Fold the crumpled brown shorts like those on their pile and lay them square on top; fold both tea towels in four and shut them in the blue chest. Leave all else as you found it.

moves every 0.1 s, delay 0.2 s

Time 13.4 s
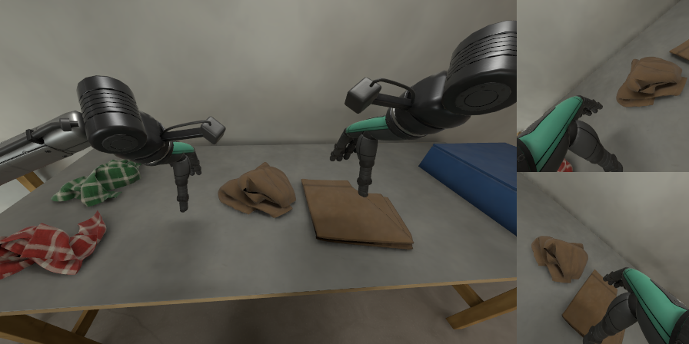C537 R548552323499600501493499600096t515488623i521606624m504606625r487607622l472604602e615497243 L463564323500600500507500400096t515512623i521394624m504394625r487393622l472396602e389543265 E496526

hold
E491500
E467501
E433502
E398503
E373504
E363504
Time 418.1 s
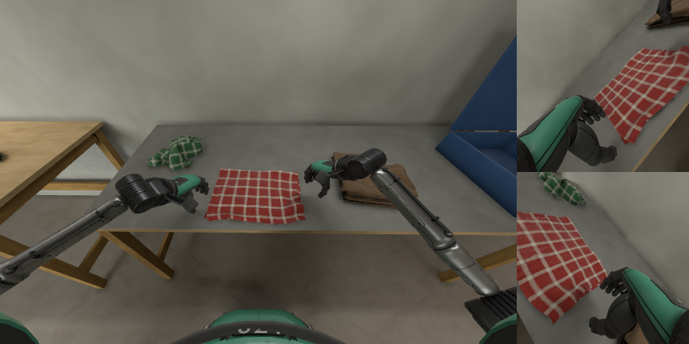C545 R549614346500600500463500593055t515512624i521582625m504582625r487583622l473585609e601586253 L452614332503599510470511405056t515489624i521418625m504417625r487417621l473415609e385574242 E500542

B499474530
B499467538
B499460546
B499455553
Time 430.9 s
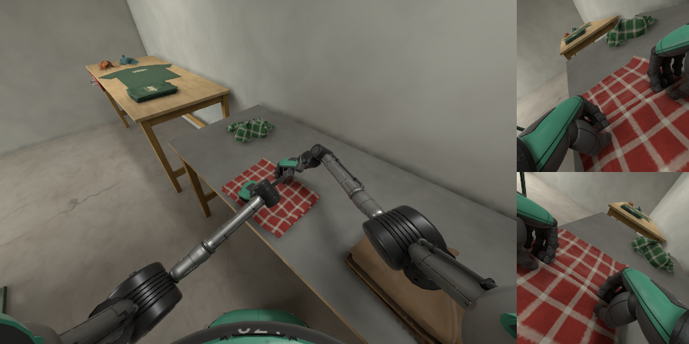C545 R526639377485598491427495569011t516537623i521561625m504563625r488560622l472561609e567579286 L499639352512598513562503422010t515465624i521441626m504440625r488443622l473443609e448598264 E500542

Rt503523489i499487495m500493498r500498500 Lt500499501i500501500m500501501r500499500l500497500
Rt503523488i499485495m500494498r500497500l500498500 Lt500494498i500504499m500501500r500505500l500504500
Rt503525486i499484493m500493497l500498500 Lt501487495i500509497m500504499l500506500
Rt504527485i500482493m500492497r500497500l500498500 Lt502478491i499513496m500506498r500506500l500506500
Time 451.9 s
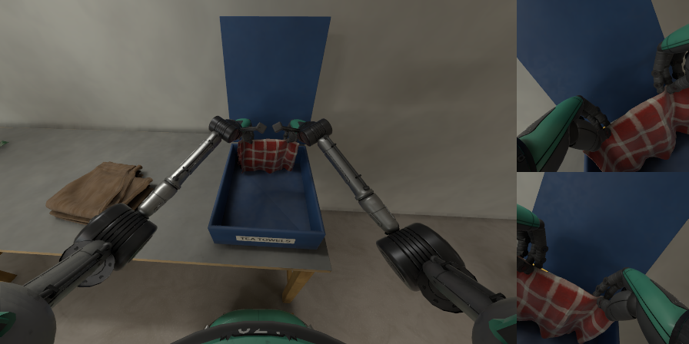C545 R530600390486592535507465594000t517549621i529556625m505558626r488550619l473553609e576586276 L492600393521592532491535407000t518458623i522443626m504446624r488453620l472449609e432581283 E500542

L499502494
hold
R500499500
L500500500
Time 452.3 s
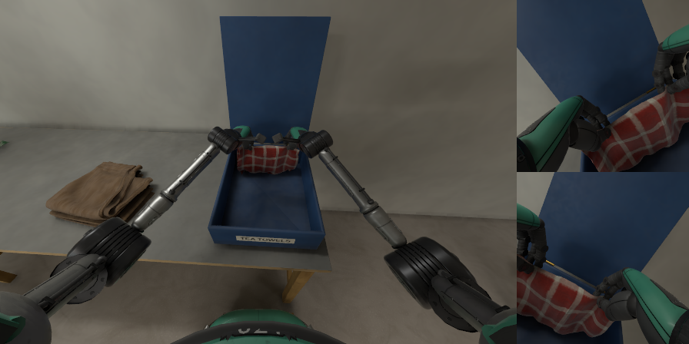C545 R530602386486592537507464593000t517549621i529556625m505558626r488550619l473553609e577588273 L492602388521592533491536407000t518458623i522443626m504446624r488453620l472449609e431584281 E500542

hold
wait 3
L499499499
R501500497 L500500496
R501500492 L500500492
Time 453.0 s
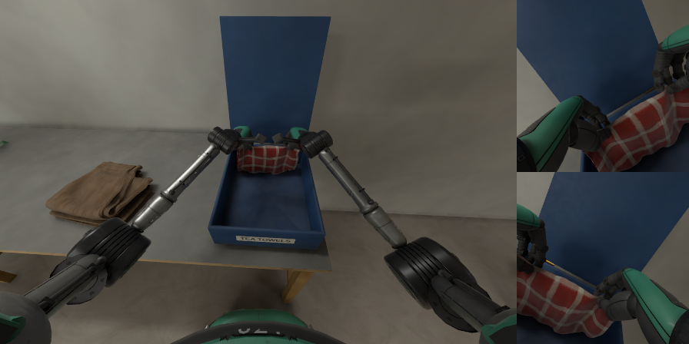C545 R530602386486592536507464593000t517549621i529556625m505558626r488550619l473553609e577588273 L492602388521592533491536407000t518458623i522443626m504446624r488453620l472449609e431584281 E500542

R501501487501500500500 L500501488501500500500
R501502484 L500502485
R500502483501500500500 L500503483501500500500
R500503483501500500500 L499504482501500500500
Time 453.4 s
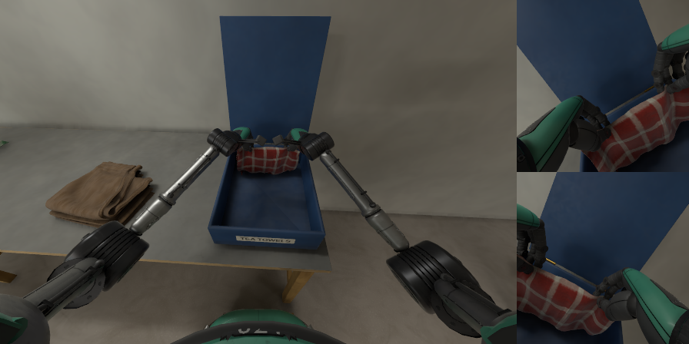C545 R530603382485592537507464593000t517549621i529556625m505558626r488550619l473553609e579590270 L492603385521592534491536407000t518458623i522443626m504446624r488453620l472449609e429586278 E500542

R500505483501500500500 L499505483502500500500
R500506483502500500500 L499506484
R499508484502500499500 L499508484502500500500
R499509485502500499500 L499509485
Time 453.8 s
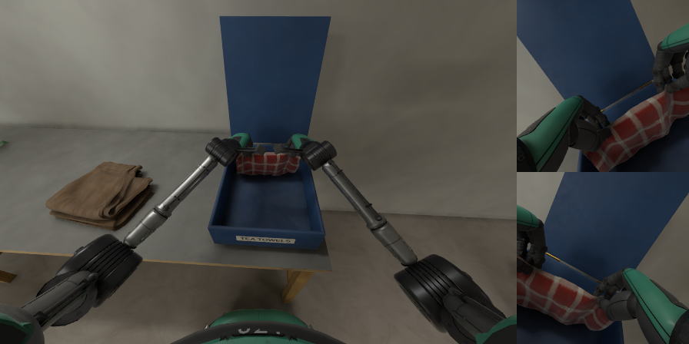C545 R530604376485591539507462592000t517549621i529556625m505558626r488550619l473553609e581593264 L492604378521591536491538408000t518458623i522443626m504446624r488453620l472449609e426590273 E500542

R500508488 L499508488501500499500
R500506492501500500500 L499505492501500500500
R500503496 L500503496
hold
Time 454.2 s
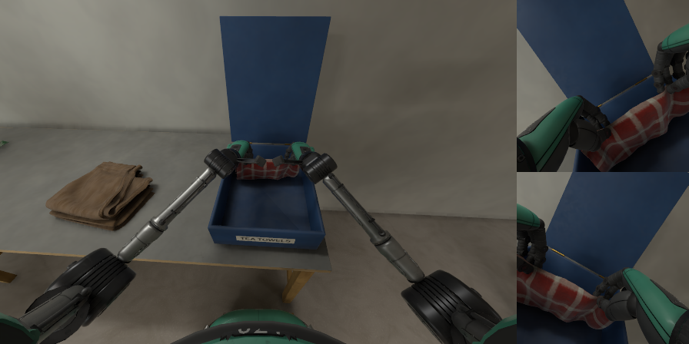C545 R530608370486590541507460591000t517549621i529556625m505558626r488550619l473553609e582595259 L492608373522590538491540409000t518458623i522443626m504446624r488453620l472449609e425593268 E500542

hold
hold
R500501497 L499502497
R500504494501500500500 L499505494501500500500
R499508491 L499508490
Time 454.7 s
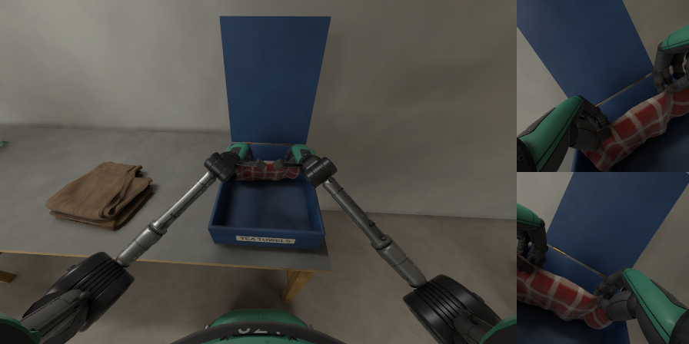C545 R529608370486590541507459591000t517549621i529556625m505558626r488550619l473553609e582595258 L492608372521590538491540409000t518458623i522443626m504446624r488453620l472449609e424593267 E500542

R499511489501500500500 L499510488502500500500
R499512487501500500500e505503487 L498512488
R499512487502500500500 L498513488
R499513488 L498513488501500499500
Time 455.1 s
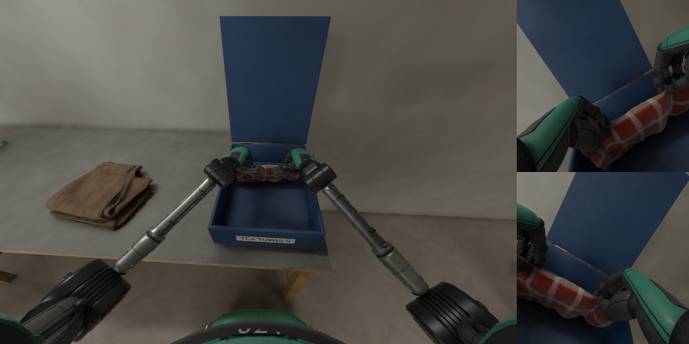C545 R529612366486590542507458591000t517549621i529556625m505558626r488550619l473553609e583597254 L491612368521589540491542410000t518458623i522443626m504446624r488453620l472449609e423595262 E500542

R499514489501500500500 L498514488502500500500
R499513489502500500500 L499513489502500500500
R499513489502500500500 L499513489502500500500
R499513489502500500500 L499513489
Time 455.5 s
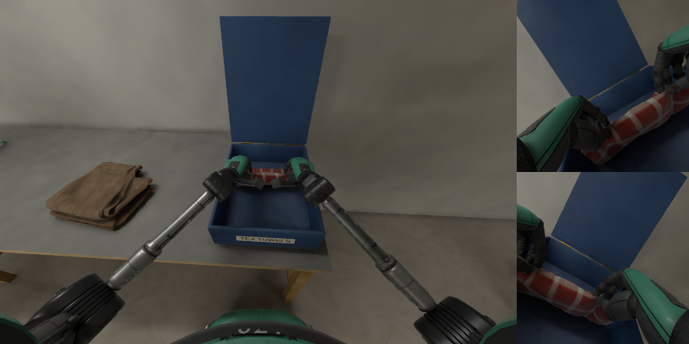C545 R528617361486589544507456590000t517549621i529556625m505558626r488550619l473553609e584598248 L491617364521588541492544411000t518458623i522443626m504446624r488453620l472449609e422598257 E500542

R499514489 L499514489502500500500
R500514489501500500500 L499514490
R500514490501500500500 L499515490501500500500
R500515491 L499515491
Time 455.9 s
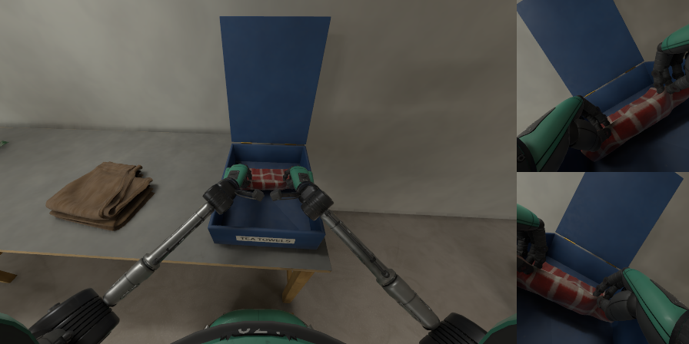C545 R528623357486588546507454589000t517549621i529556625m505558626r488550619l473553609e583600242 L490623359522587544492546412000t518458623i522443626m504446624r488453620l472449609e422600251 E500542

R500515492 L499515491
R500512493 L499512493
R500508495 L499508495
R500505497 L500505498
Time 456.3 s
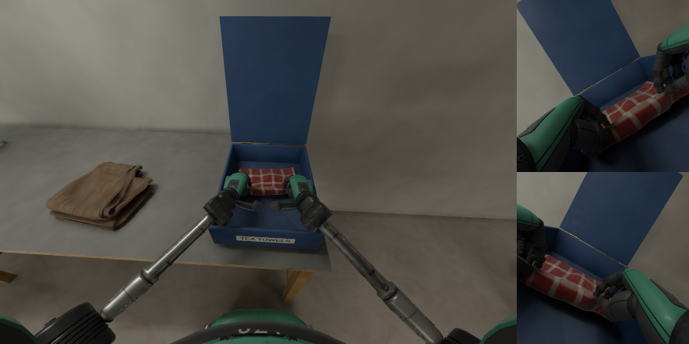C545 R528629353486587547507453588000t517549621i529556625m505558626r488550619l473553609e582601238 L490629356522587544492547412000t518458623i522443626m504446624r488453620l472449609e422601247 E500542

hold
hold
hold
hold
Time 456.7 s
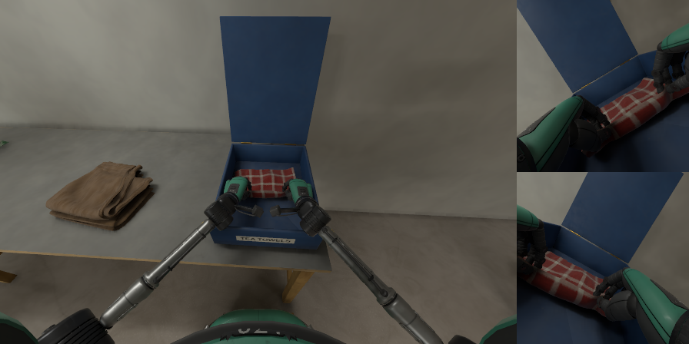C545 R528631352486587547507454588000t517549621i529556625m505558626r488550619l473553609e582601237 L490631355522587544492547412000t518458623i522443626m504446624r488453620l472449609e423601246 E500542

hold
R501499500
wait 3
R500499497 L499499498
R500500495499500500500 L499500495499500500500
R500501493498500500500e505498499 L498501493497500500500
R499502491496500500500 L499502491496500500500
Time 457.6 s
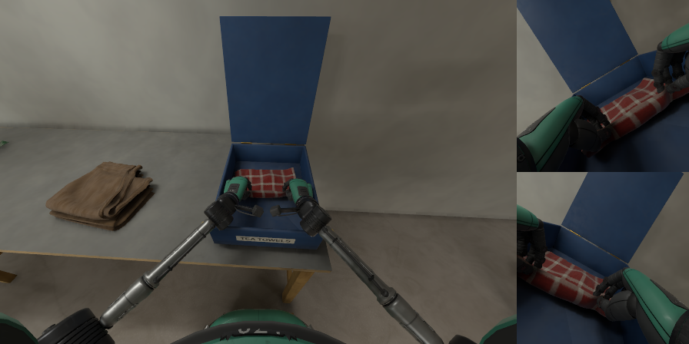C545 R528631352486587547507454588000t517549621i529556625m505558626r488550619l473553609e582601236 L490631354522587544492547412000t518458623i522443626m504446624r488453620l472449609e422601245 E500542

R499502490496500500500 L499503491496500501500
R500504490496500500500 L499504490496500501500
R500505491496500501500 L499505491496500500500
R500505493496500501500 L499506492497500500500
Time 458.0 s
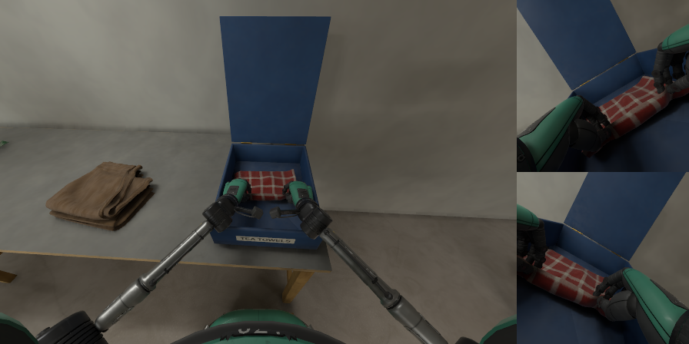C545 R528632348486589543507458590000t517549621i529556625m505558626r488550619l473553609e584601236 L490632351521589540491542410000t518458623i522443626m504446624r488453620l472449609e421601245 E500542

R500505495 L499505494498500500500
R500504496498500500500 L499504496498500501500
hold
hold
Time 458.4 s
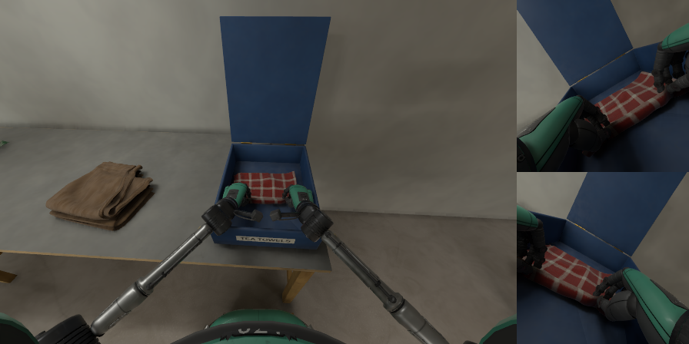C545 R527634345486591539507462592000t517549621i529556625m505558626r488550619l473553609e585600235 L489634348521591536492538408000t518458623i522443626m504446624r488453620l472449609e420601243 E500542

hold
L500500500
hold
Rt503526484m500489494r500500501 Lt502467482i497523489m501509496r500501500l500499500
Rt501515492i492486494m500493496r500503501l500503500 Lt500478490i498516493m501505498r500496501l500496501
R500499500t499497500i493495498m500498498r500507502l500506500 L500500500499500500500t498496498i498505497m500499500r500492501l500494500
Rt499483503i493505500m500505500r500512502l500508500 L500499500t497511501i499495499m500492501r500490501l500488500
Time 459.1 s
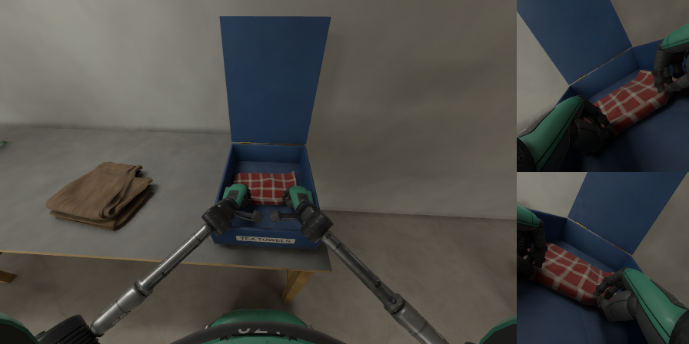C545 R527634345486591538507463593000t516549621i528557626m504558626r488551620l473554609e585600235 L490634347521591535491538408000t518458623i522443626m504445625r488452620l472448609e420601244 E500542

R500498500499500500500t500485503i495502499m500501499r500507501 Lt497508501i498499499m500497500r500492501l500494500
Rt501481502i497508499m500507500r500508500l500507500 Lt497513501i499494499m500492500r500490501l500493500
Rt500494501i499503500m500502500r500502500l500504500 L500498500t499505500i500497500m500497500r500494500l500496500
R500499499t500493500i500507500m500507500r500507500l500508500 Lt500508500i500492500m500492500r500491500l500491500
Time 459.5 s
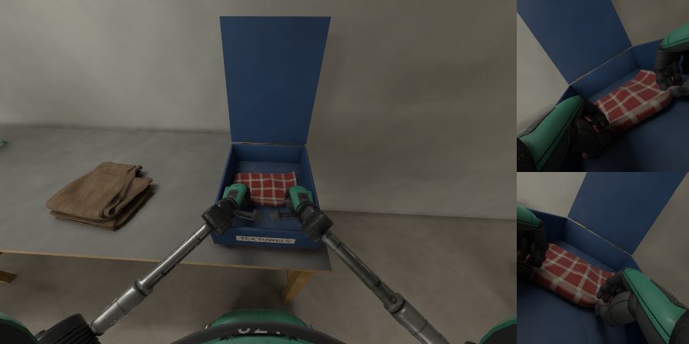C545 R528634345486592537507464593014t515532624i521561625m504561625r488561621l472562609e585600235 L489634347521592534491537407012t515467624i521440625m504440625r488440622l472439609e420601244 E500542

Rt500498500i500503500m500503500r500504500l500505500 L500498499499500500500t500502500i500497500m500497500r500496500l500495500
R500499499499500500500t500494500i500507500m500507500r500508500l500508500 Lt500507500i500493500m500493500r500492500l500492500
hold
hold
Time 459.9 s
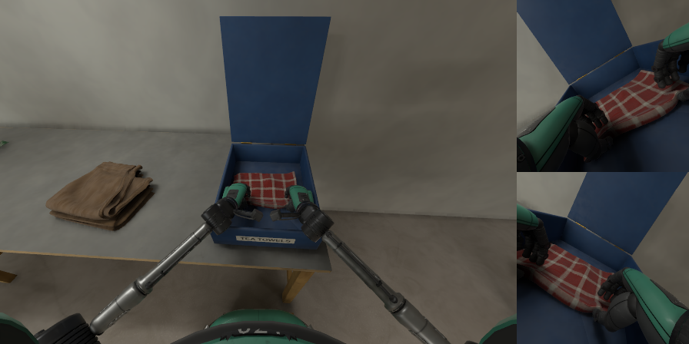C545 R528634345486592537507464593027t515526624i521567625m504567625r488568621l472570609e585600235 L489634347521592534491536407025t515473624i521433625m504433625r488432622l472431609e420601244 E500542

hold
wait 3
R500493498t500497500i500504500m500503500r500503500l500503500 L500493498499500500500t500503500i500496500m500497500r500497500l500497500
R500485496499500500500 L500485496
R500475495498500500500t500497500m500503500 L500475495498500500500i500497500m500497500
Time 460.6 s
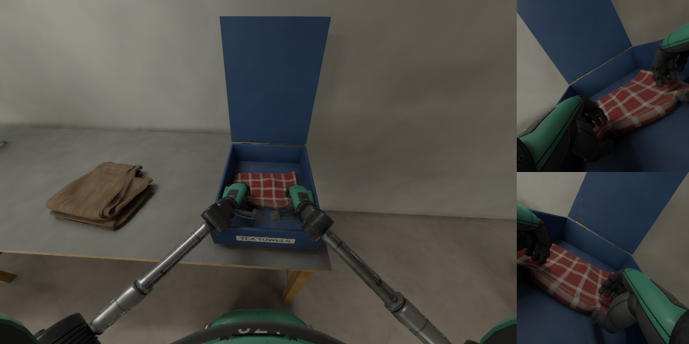C545 R528634345486592536507464593034t515523624i521571625m504571625r488572622l472574609e585600235 L489634347521592533491536407034t515478624i521429625m504429625r488428621l472427609e419601244 E500542

R500469496 L499469496e491495509
R501465497499500500500 L498465498
R502465498e507495511 L498465499499500500500
R503464499499500500500 L497465499499501500500
